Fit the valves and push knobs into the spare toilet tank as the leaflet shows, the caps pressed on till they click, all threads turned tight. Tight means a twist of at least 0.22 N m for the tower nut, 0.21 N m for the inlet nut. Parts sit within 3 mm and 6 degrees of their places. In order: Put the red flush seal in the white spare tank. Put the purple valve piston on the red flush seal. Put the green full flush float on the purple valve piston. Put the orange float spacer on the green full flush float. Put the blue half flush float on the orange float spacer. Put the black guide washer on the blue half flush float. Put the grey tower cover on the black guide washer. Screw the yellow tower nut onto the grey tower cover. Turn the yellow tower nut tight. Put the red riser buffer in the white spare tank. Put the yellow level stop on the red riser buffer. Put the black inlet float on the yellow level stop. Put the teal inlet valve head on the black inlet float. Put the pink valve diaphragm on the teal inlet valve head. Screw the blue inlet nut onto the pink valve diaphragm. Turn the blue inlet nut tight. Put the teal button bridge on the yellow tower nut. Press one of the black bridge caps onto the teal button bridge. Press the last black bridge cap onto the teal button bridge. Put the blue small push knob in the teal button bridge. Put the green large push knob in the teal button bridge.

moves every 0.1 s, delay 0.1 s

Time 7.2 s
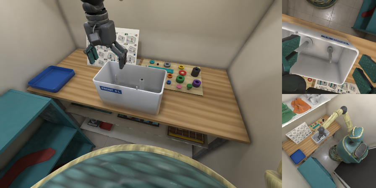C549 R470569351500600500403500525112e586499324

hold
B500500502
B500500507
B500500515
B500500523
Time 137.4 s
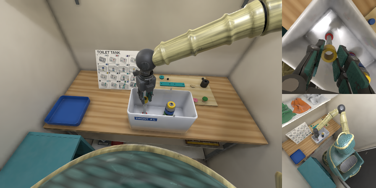C549 R507624351500600500591500542029e610511323

R500505501
R500510501
R499513500
R499514500
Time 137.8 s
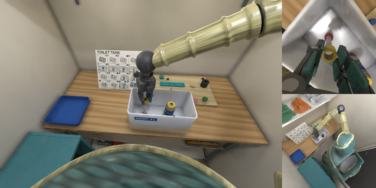C549 R508627352500600500591500542029e610512323

R500516500
R500518500
R500520500
R500521500
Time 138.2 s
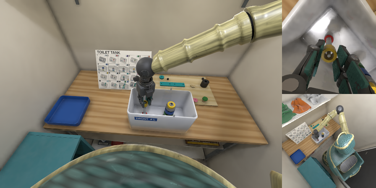C549 R507634352500600500591500542029e608515326

R500520500
R500519499
R500520499
R499521500
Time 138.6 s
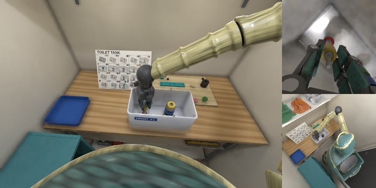C549 R507643352500600500591500542029e606519330

R500520500
R500520500
R500518499
R500515499
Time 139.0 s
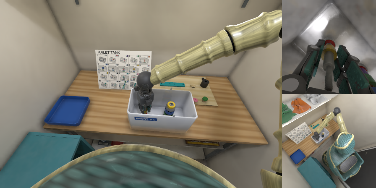C549 R507653352500600500591500542029e603525334

R500508500
R500503500
hold
hold
R500499500500500500513
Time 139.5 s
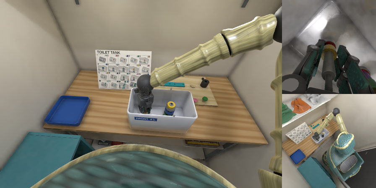C549 R507655352500600500591500542029e603526335

hold
hold
hold
R499498500
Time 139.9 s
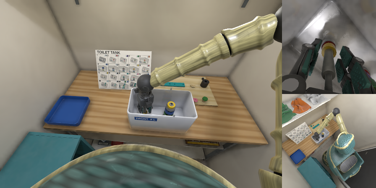C549 R507655352500600500591500542042e603526334

R499487500
R500473500
R500460500
R500451500
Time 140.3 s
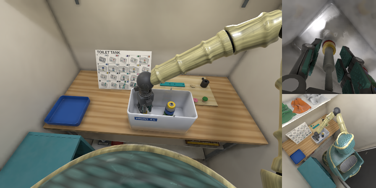C549 R508647352500600500591500542042e605520330

R501447501
R504448503
R517457510
R531468519500500500525
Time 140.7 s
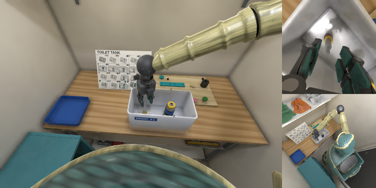C549 R509625353500600500591500542042e613510321

R542483525
R546495527e535512485
R547500528
R547501528
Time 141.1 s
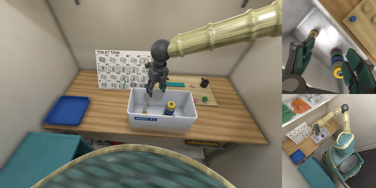C549 R524619362499600500591500542067e624513315

R548500528
R547500527
R547501528
R547502528
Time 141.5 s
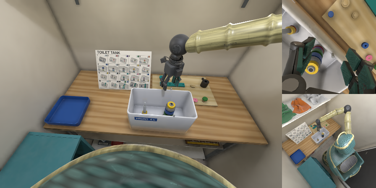C549 R545619374499600500591501542067e637518309

R547503528500500499500
R547505527
R546509527
R546511528
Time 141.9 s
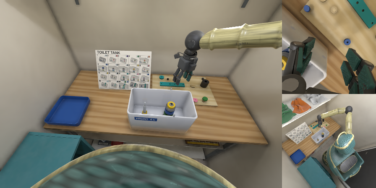C549 R568621388499600500591501542067e646525304

R546512528
R545514527
R545515526
R545514527
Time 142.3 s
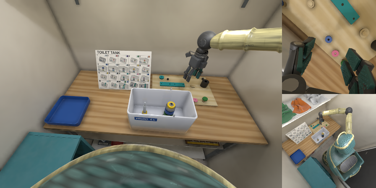C549 R588626400499600500591501542067e650533304

R545514527
R545514527
R545514527
R544515527
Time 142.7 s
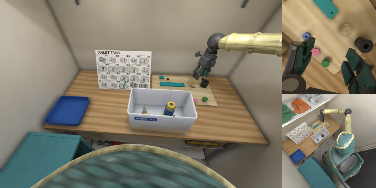C549 R608633412499600500591501542067e651540306

R543517527
R541520525
R535525522
R526529517
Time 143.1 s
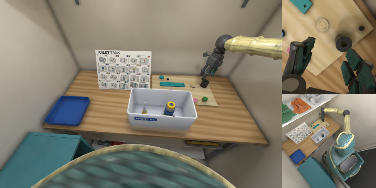C549 R627641423499600500591501542067e650550311

R515527510
R505522505
R500512502
hold
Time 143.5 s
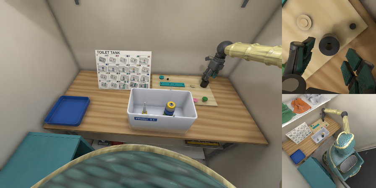C549 R633652427499600500591501542067e649556314

R499499500
hold
hold
hold
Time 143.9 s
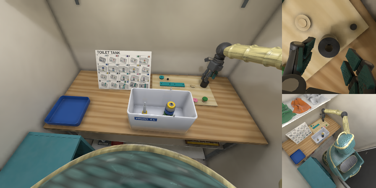C549 R633652427500600500591500542067e649556314

R498499500
hold
hold
R499499500
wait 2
R499510501
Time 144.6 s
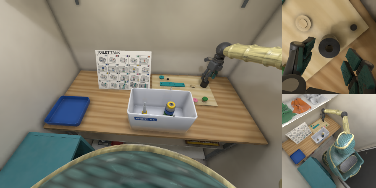C549 R632652427500600500591500542067e649556314

R499520501
R500524501
R500521500
R499513499
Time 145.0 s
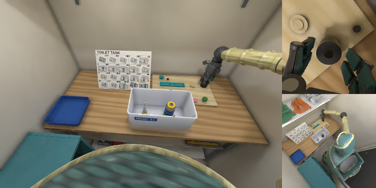C549 R632661427500600500591500542067e648561315

R499506499
R499502500
hold
R499499500500500500474
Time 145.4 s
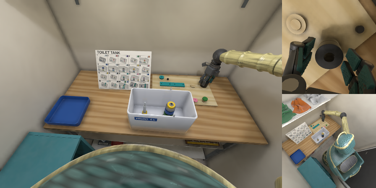C549 R632663427500600500591500542067e648562316

hold
hold
hold
R500499500
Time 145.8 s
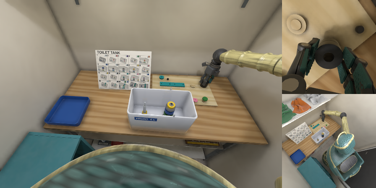C549 R632663427500600500591500542051e648561316

R500489500
R499476500
R496462498
R492454496
